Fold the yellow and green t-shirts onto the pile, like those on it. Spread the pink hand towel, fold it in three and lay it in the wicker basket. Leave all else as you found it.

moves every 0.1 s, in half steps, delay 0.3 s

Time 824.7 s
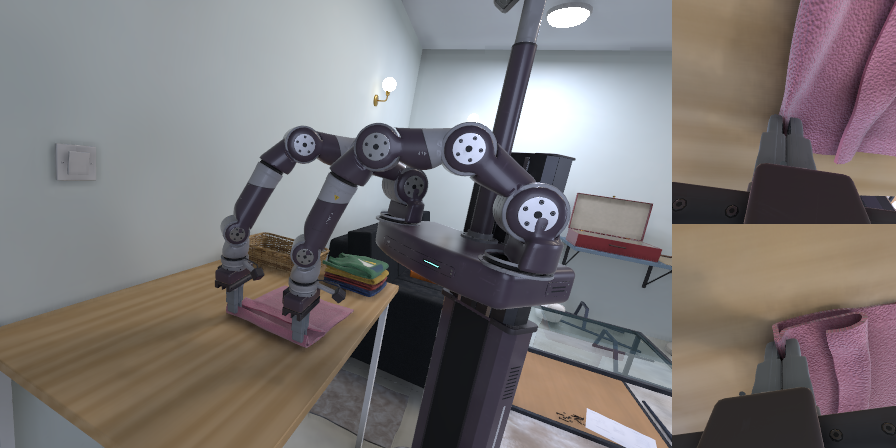C511 R447607457505599512539487591005e481490460 L496607431505599512539487591005e525487416

R492464471 L493464481
R492462471 L493462481
R490462473 L495462482
R492460475 L495462482498500500500
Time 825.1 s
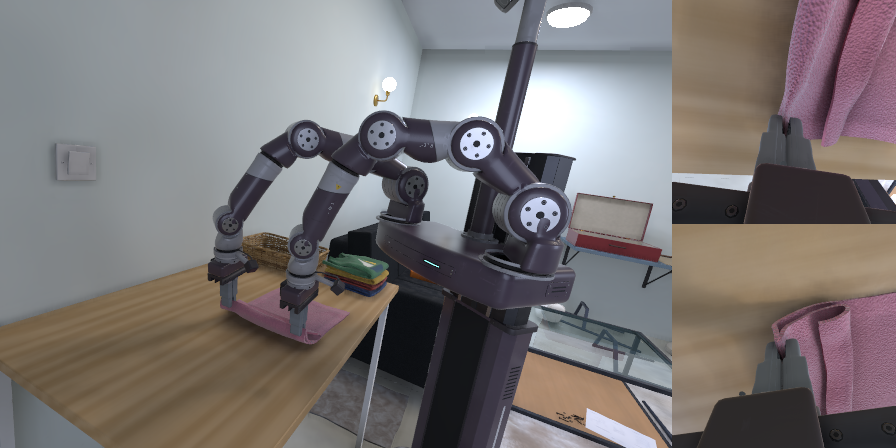C511 R445600451506599512539486591005e482487457 L494600427505599513539486591005e526481413

R493458479498500502500 L495458484496500500500
R495456482496500502500 L497458486496500502500
R495456484494500502500 L499458488496500502500
R497456488494500502500 L499456492494500502500
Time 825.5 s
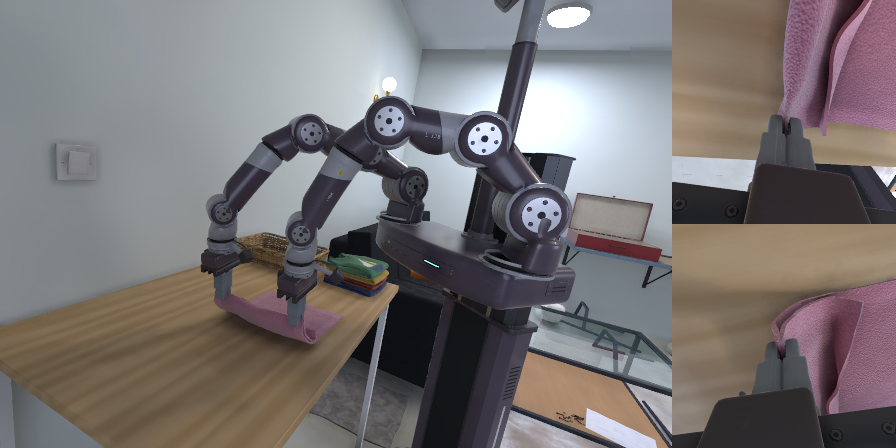C511 R443592446505599512539487591005e484483455 L492592424505599512539487591005e527475411

R499456492494500504500 L500458494494500502500
R502456496494500504500 L500458496494500504500
R502458498494500504500 L502458498494500504500
R502460500494500502500 L504458500494500502500
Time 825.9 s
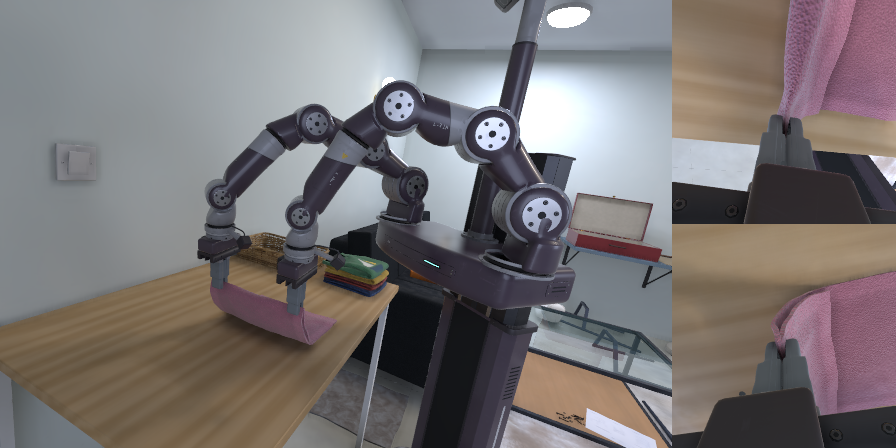C511 R441583443504600508539491592005e486476456 L491583421503600508539491592005e531468410

R504460502494500502500 L504462502494500502500
R504462504494500504500 L504464504494500504500
R504466504494500504500 L504466504494500504500
R506478502 L504476502
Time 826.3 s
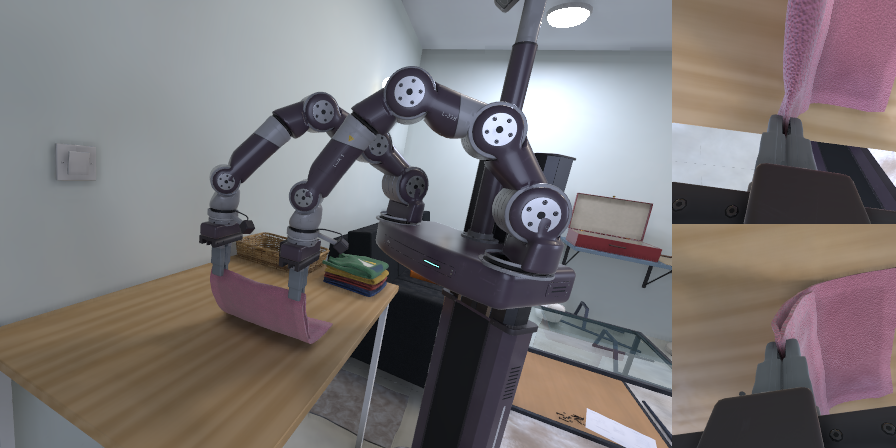C511 R441575443502600503539496592005e489469459 L492575421502600504539496592005e535462411

R504490500 L504490500498500500500
L502500498498500500500
hold
R502498500
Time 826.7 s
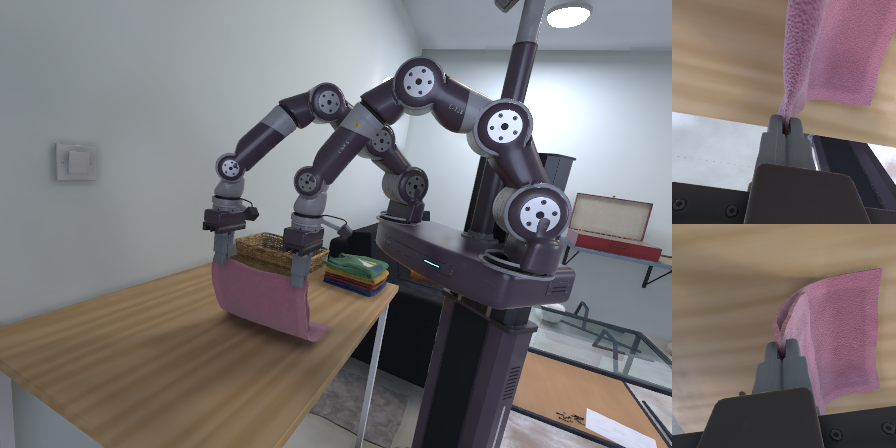C511 R442569444500600500539500592005e491465460 L492569422500600501539499592005e537459412

L504498500
hold
hold
hold
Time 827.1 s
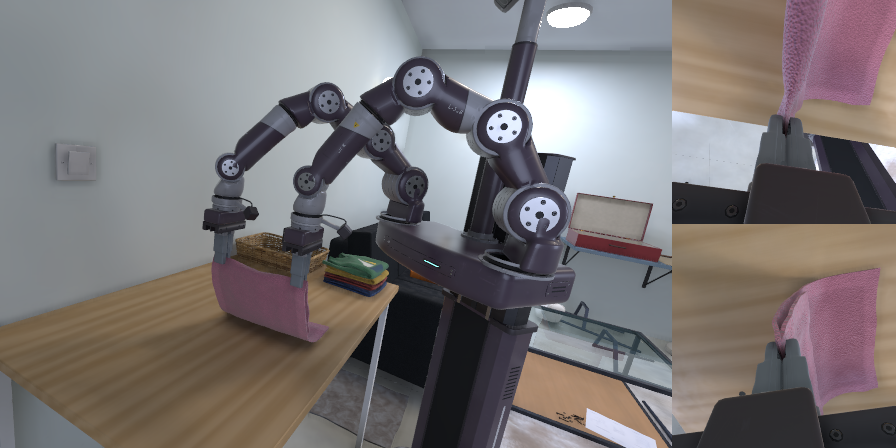C511 R442569444500600500539500592005e491465460 L492570422500600500539500592005e537459412

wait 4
R504512502498500502500 L504512504
R507526509496500504500 L507526509
R509534517494500504500 L509534515498500502500
R511530521492500505500 L511532521
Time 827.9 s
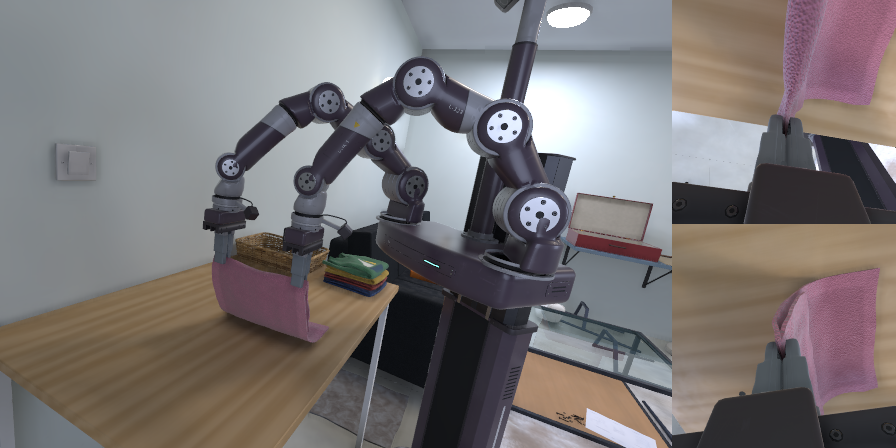C511 R442569444500600500539500592005e491466461 L492570422500600500539500592005e537460413

R516532531489502507500 L516532531496500504500
R519532539487502509500 L521532540496500504500
R521530544487500509500 L523532542496500502500
R521526544487500507500 L521528542496500502500
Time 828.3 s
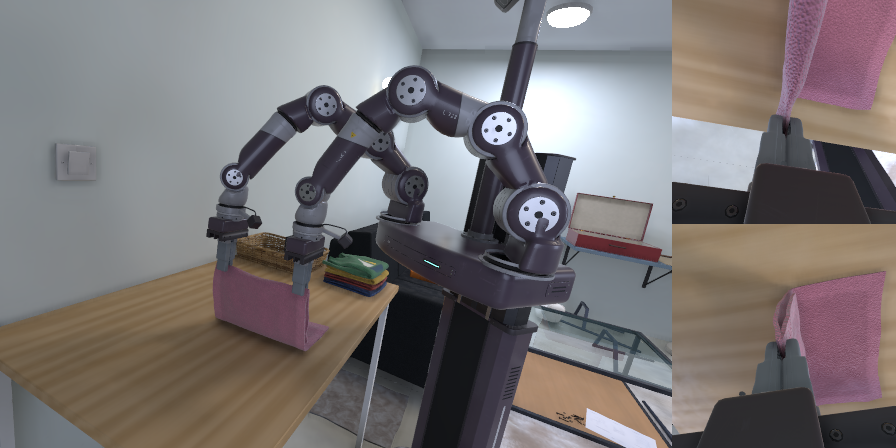C511 R443577447497600495539506592005e489467464 L493577426499600499539501592005e535464417

R519526539487500507500 L521526542496500502500
R519528539489500509500 L521528542496500504500
R519530541489500509500 L521532542496500504500
R521532544489500509500 L521534542496500502500
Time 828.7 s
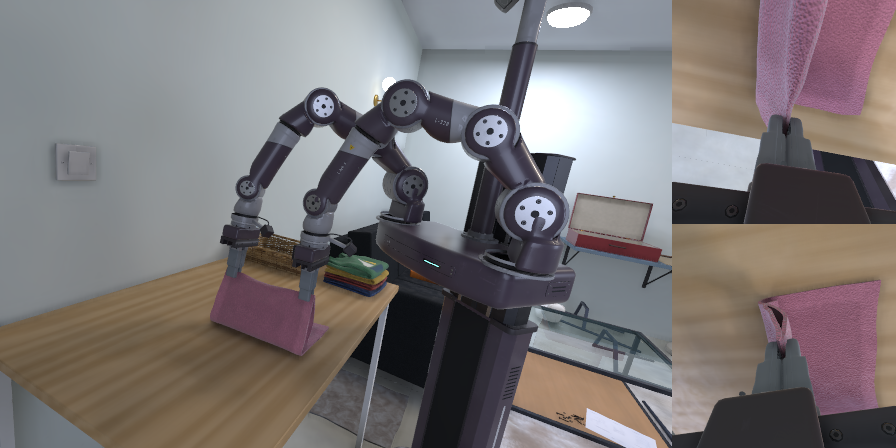C511 R447583456492599486539516591005e488467472 L497584435498600495539505592005e535469424

R519536541487500509500 L521536542496500502500
R519538537487500509500 L521538542
R518536533489500507500 L519538535496500504500
R516536529492500505500 L518536531
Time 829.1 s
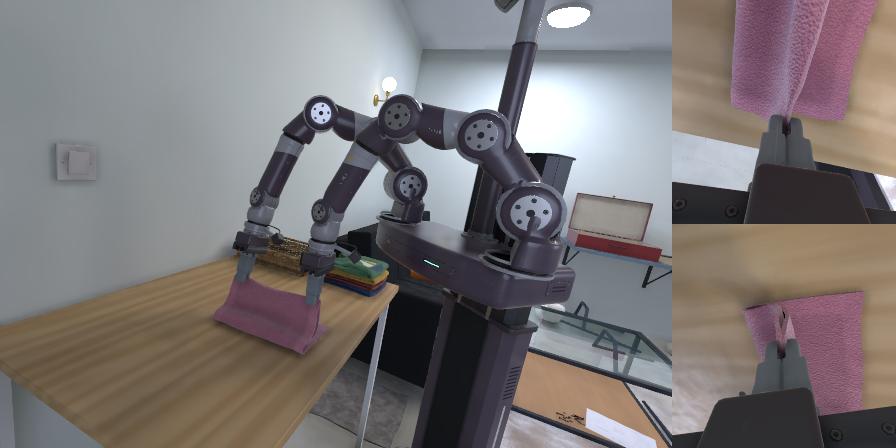C511 R451590465486596478538526589005e489473480 L501591444497600492539509592005e536475432

R514534525492500505500 L514534527496500504500
R514534523492502505500 L514534523
R513534521494502506500 L513534519498500502500
R511530517494500506500 L511532517
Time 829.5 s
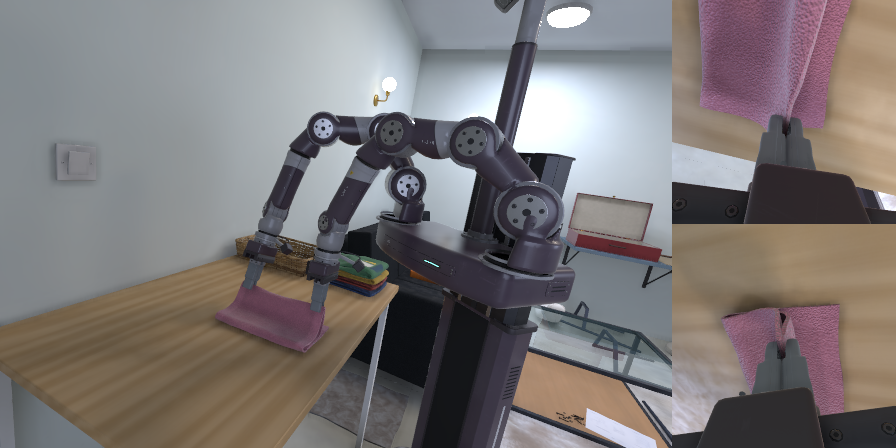C511 R454599472482594470537534586005e492482488 L504599452495599489538512591005e537482439

R505518510 L507520511
R504506502498500502500
L502498498
hold
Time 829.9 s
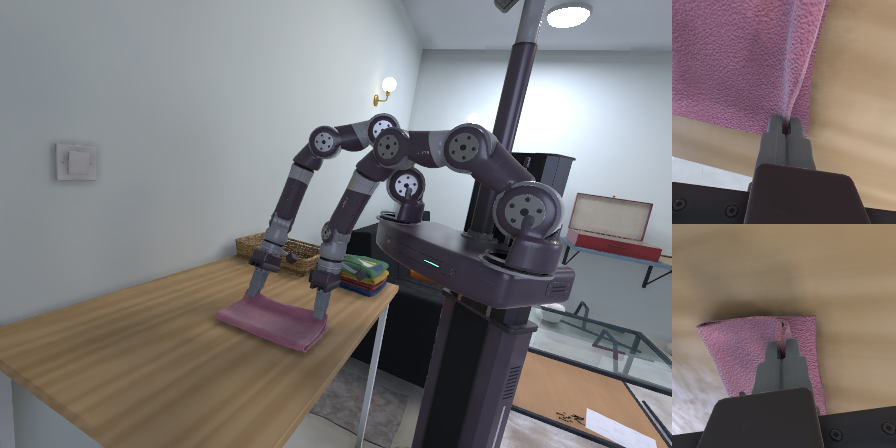C511 R456606476478591466536540584005e494489492 L506606456494599487538514591005e537488443

hold
hold
R502496500500500500540 L502498500500500500540
R504496502500500500540 L504496500500500500540
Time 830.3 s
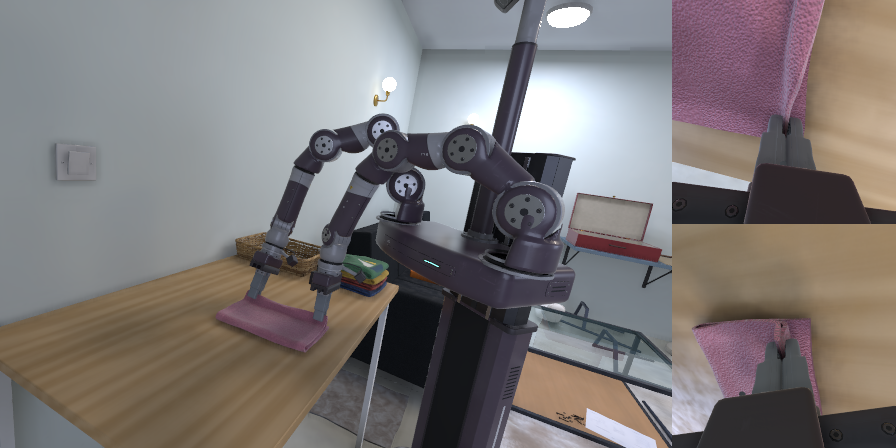C511 R456606476478591466536540584005e494489492 L506606456494599487538514591005e537488443

R504494504500500500523 L504494502502500498520
R506492506504500498500 L506492506
R507484511508500495500 L507486511506500498500
R507474513515500491500 L509474515508502497500
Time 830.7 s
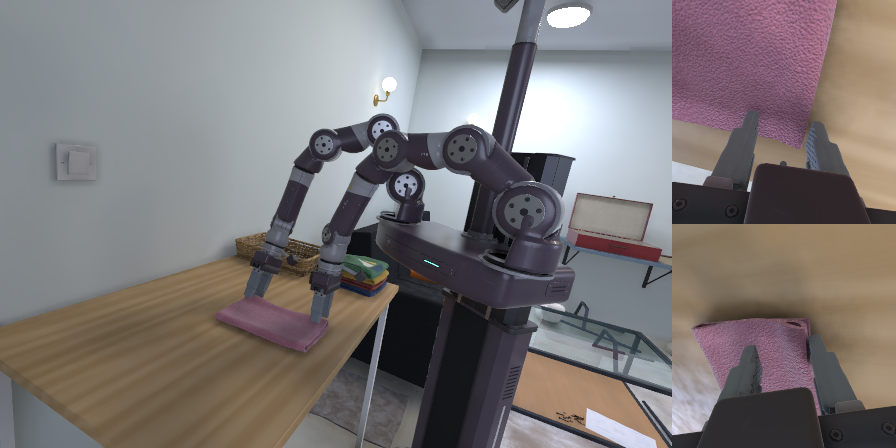C511 R456606477478591466536540584046e494488492 L506606456495599488539513591046e537488443

R505456510521498487500 L507456511510500495500
R504440500525498484500 L504440500512500495500
R497432488527498484500 L495432486512500497500
R492430475525500484500 L490430473508500497500
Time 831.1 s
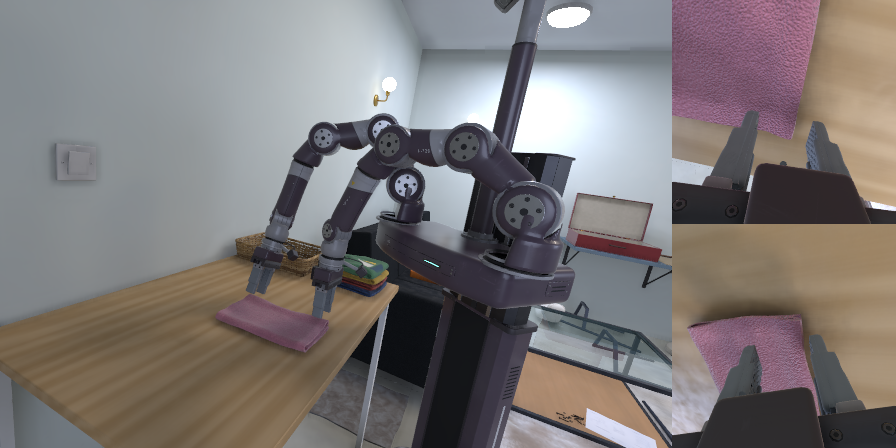C511 R457601479484595475537530588046e492481490 L507601459497600493539507592046e538483442

R494446475519500487500 L490446473504500496500
R499472488 L497472486
hold
R504498502 L502498502500500500500
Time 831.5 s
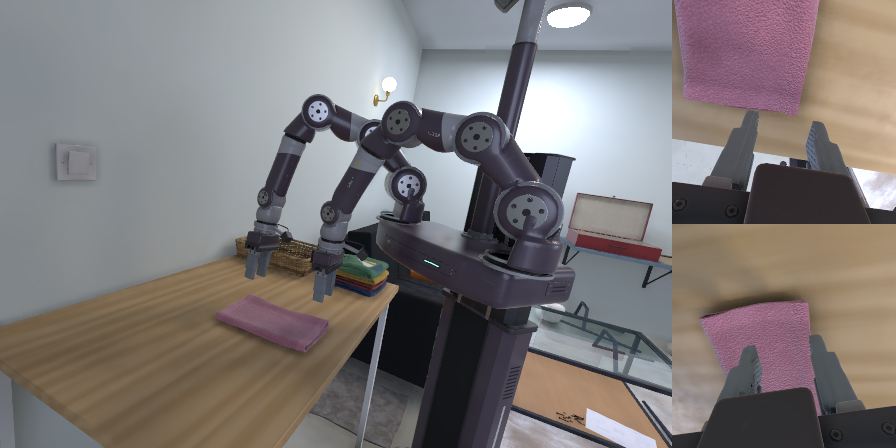C511 R455588476495599491539510592046e487466481 L506588455500600500539500592046e539472435

hold
hold
hold
hold
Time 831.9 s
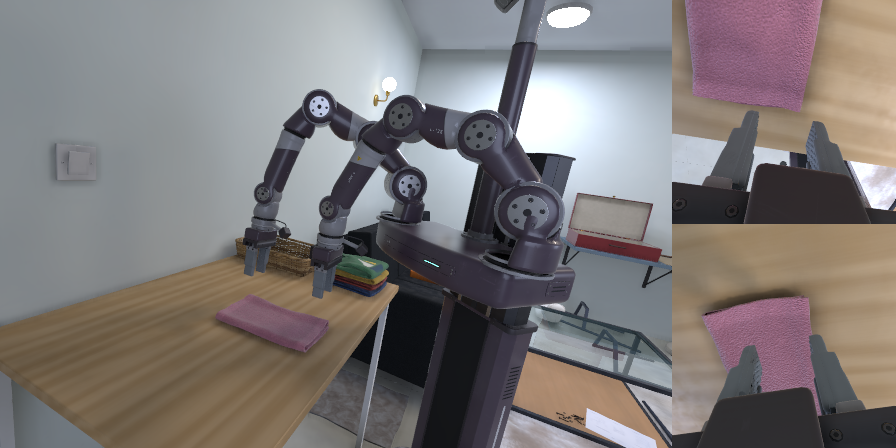C511 R455587476495600492539509592046e487466481 L505587455500600500539500592046e539471434

R502498498
hold
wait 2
R515498489502486500504 L502492470500494500500
R527500482504472500500 L500484444500490500500
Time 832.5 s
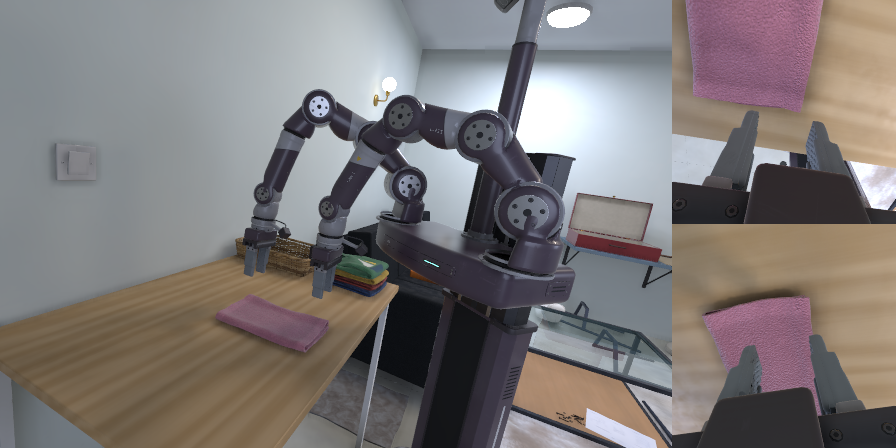C511 R455587476495600492539509592046e487466480 L505587454500600500539500592046e539471434

R534502476506466498500 L497480432500488500500
R534502476506466498500 L497480432500488500500
R532504478504466498500 L499480432500488500500
R532504480504468498500 L499480434498488500500
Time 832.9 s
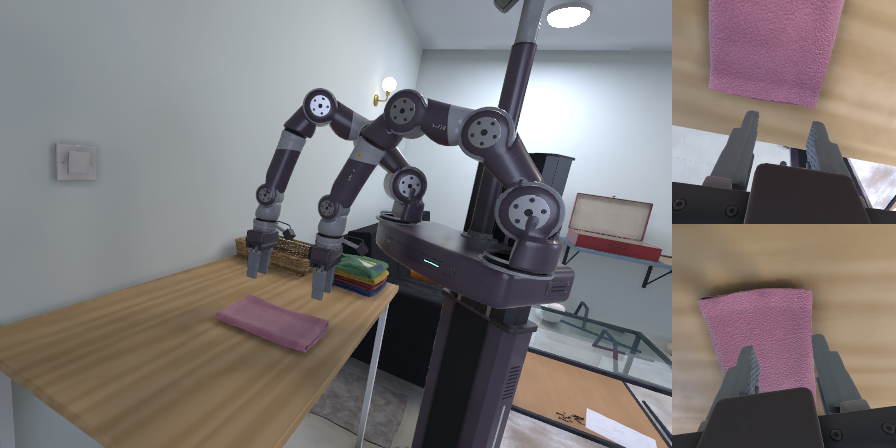C511 R459587473497600494524507597050e488465478 L505584446500600500534500594046e538468428

R534502480504468498500 L497480434498488500500
R534502478506466500500 L497480432498488500500
R532502478506466500500 L497480432500488500500
R532504478504468498500 L499480432500488500500
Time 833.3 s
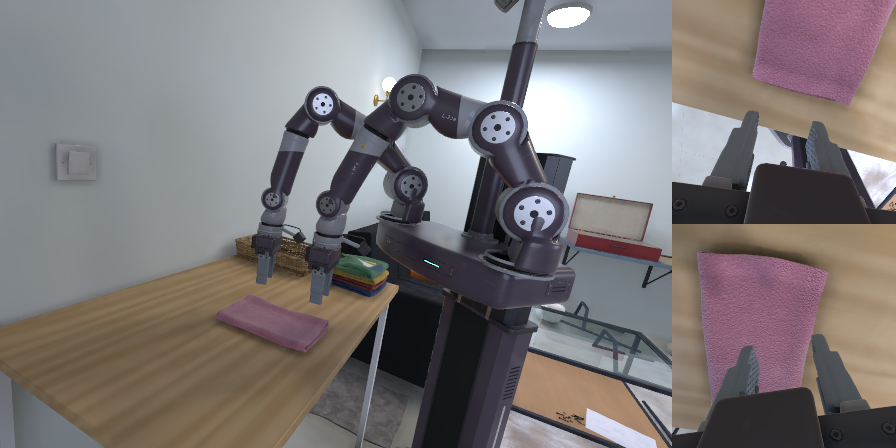C511 R466588469499600497500503600050e489465473 L504581432500600500526500597046e538463420

R534506476502468498500 L499482434498488500500
R536508477500468500500 L503482434498486500500
R536510475500468500500 L511482435498482500500
R536510475500468500500e505504484 L521484435498480502500e507478462
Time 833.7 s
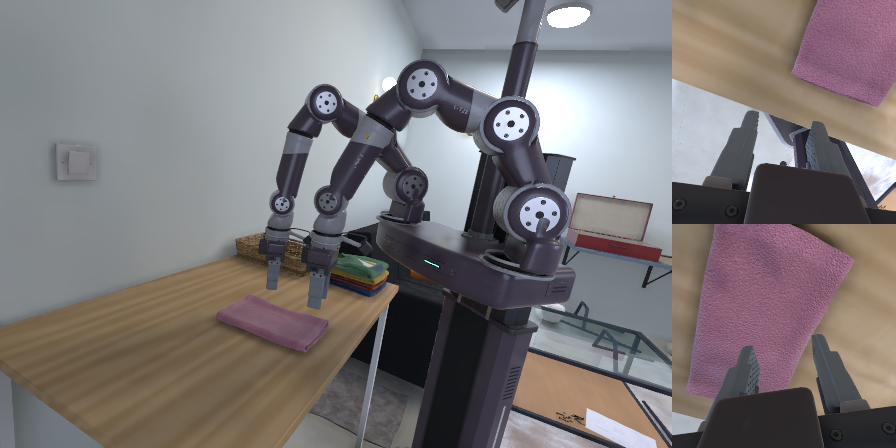C511 R472590464500600500476500597050e490465468 L504577418500600501517499599046e539459411

R536510475500468500500 L525486438498478502500
R532508474500468500500 L527486438500478500500
R534510474502468500500 L529486438500478498500
R534510474500468500500 L527486436498478500500
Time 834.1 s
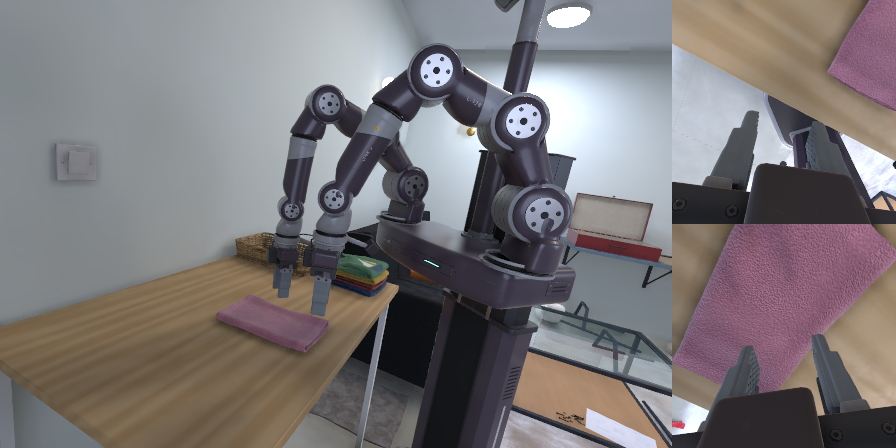C511 R479592459500600500454500589050e492466463 L507574404499600500503500600046e541455403

R536510475500468500500 L527486438498478500500
R536510475500468500500 L525484438498478500500
R536510477500468500500 L527484438500476500500
R534512476500468500500 L525484438500476500500
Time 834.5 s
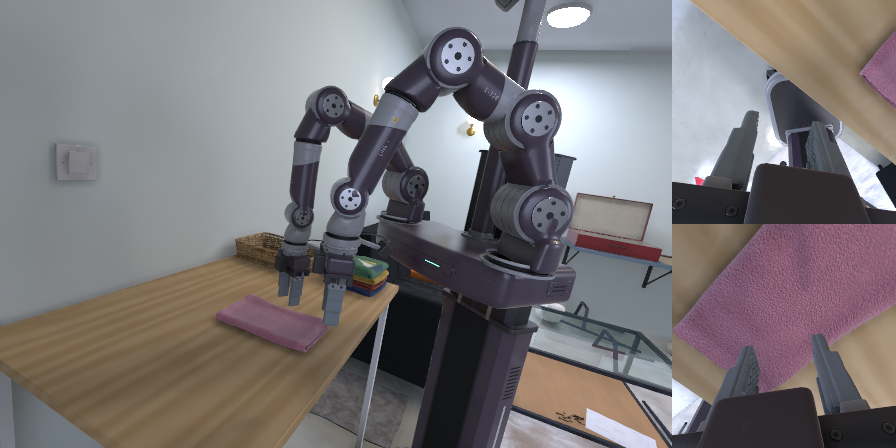C511 R486595454500600500435500576050e494468456 L512571391500600500487500599046e545451395

R534518476500468500500 L525486438498478500500
R534524476500466500500 L525486438498478500500
R532526476500464500500 L525486438498478500500
R532528478500466500500 L524486442498480500500
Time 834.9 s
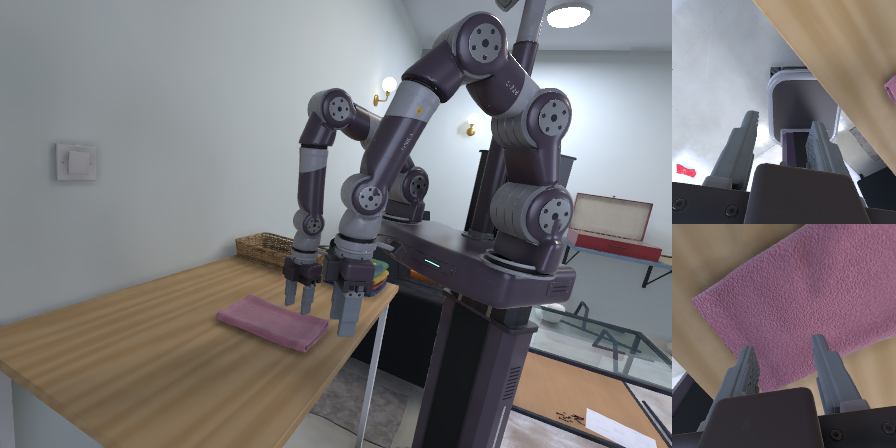C511 R493598448500600500419500559050e496471450 L517568378500600501471499596046e549449387

R519532487498478500500 L517490463498486498500
R508534497
R502522502 L500498500
R500508502
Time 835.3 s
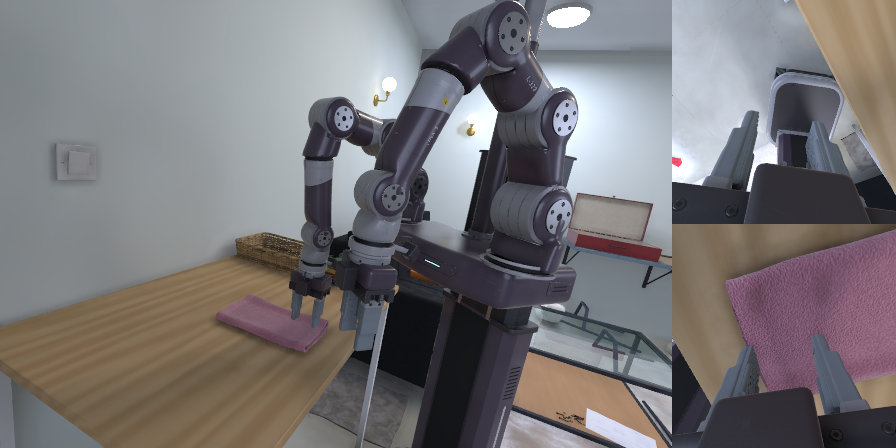C511 R498604444500600500408500539050e498477443 L522566367500600500458499591046e553447381

hold
hold
hold
hold
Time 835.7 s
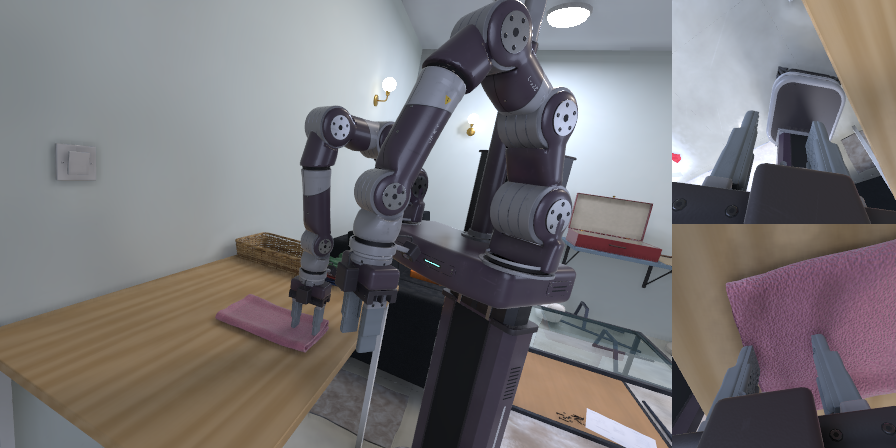C511 R498607444501600500408501539050e497480442 L522566367500600500458500591046e553447381

R500498504
L500498502
hold
R502500502 L502498502
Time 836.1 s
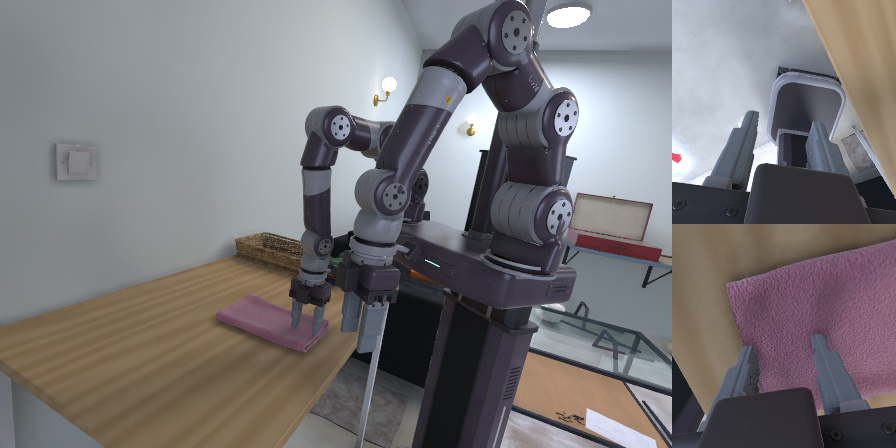C511 R498607444501600500408501539050e497480442 L522566367500600500458500591046e553447381

hold
hold
R496504502
R494510504
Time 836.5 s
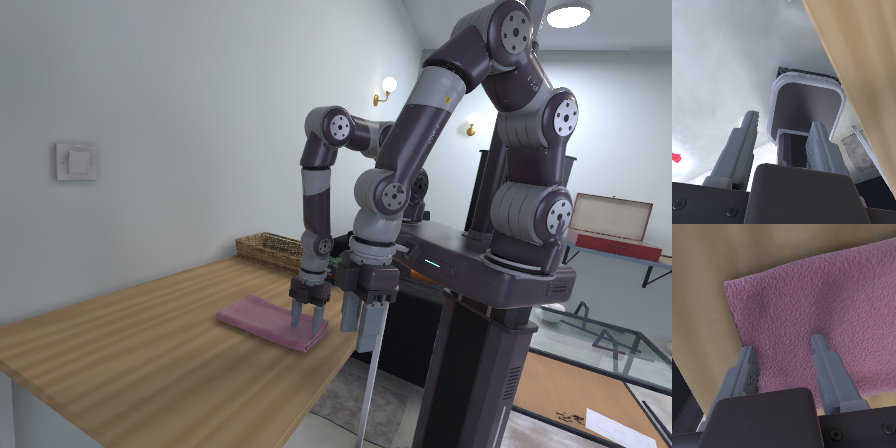C511 R498607444501600500408501539050e496480443 L522566367500600500458500591046e553447381

R496518504
R498520502500500502500
R500514502
hold
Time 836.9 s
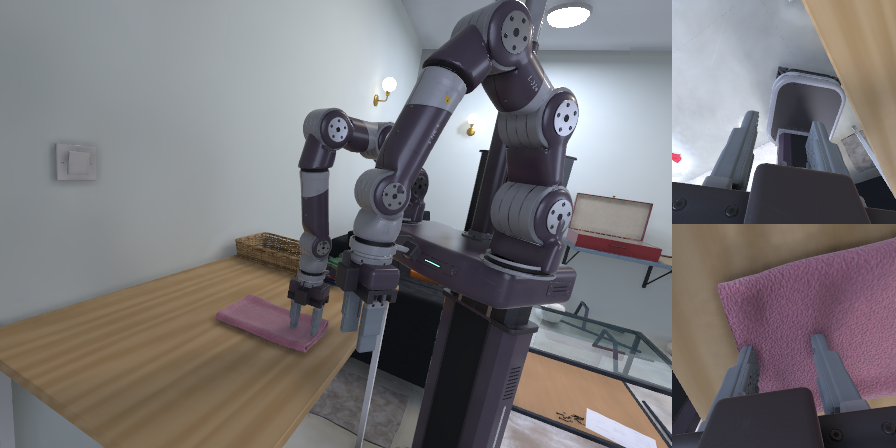C511 R497610445501600500408501539050e495482443 L522566367500600500458500591046e553447381

hold
hold
R500504502500500500495
hold
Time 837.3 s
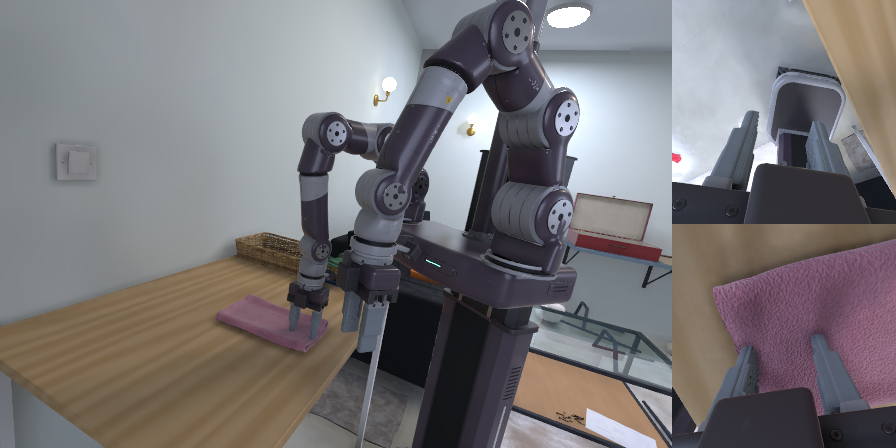C511 R497611445500600500408500539050e495484443 L522566367500600500458500591046e553447381

R502504502500500500495
hold
R502504500500500500495
hold
R502504502500500500495
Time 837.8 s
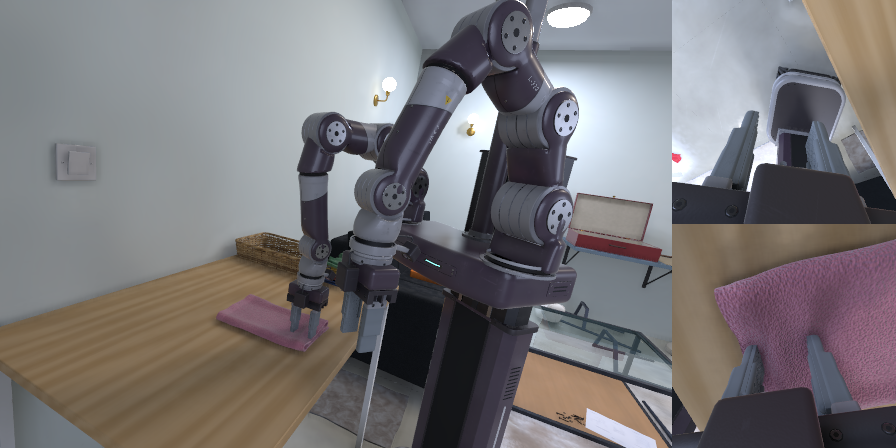C511 R497611445500600500408500539041e495484443 L522566367500600500458500591046e553447381

hold
R502504502500500500495
hold
R502506500500500500495
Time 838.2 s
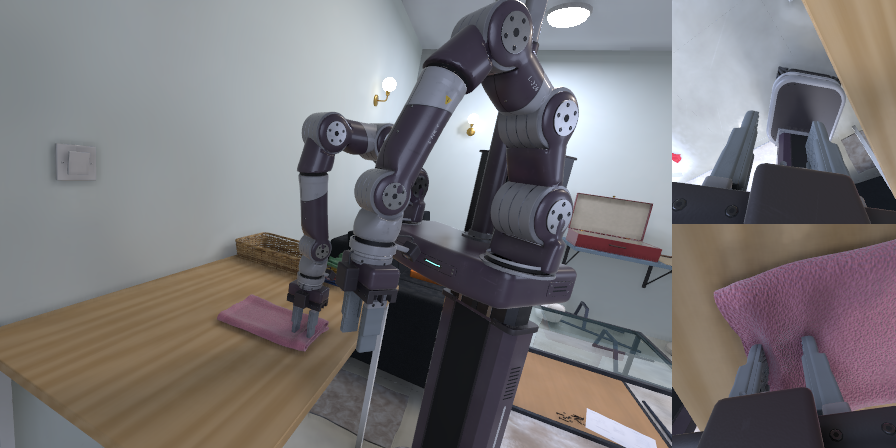C511 R497611445500600500408500539033e495484443 L522566367500600500458500591046e553447381

hold
R502504502500500500495
hold
R502506502500500500495
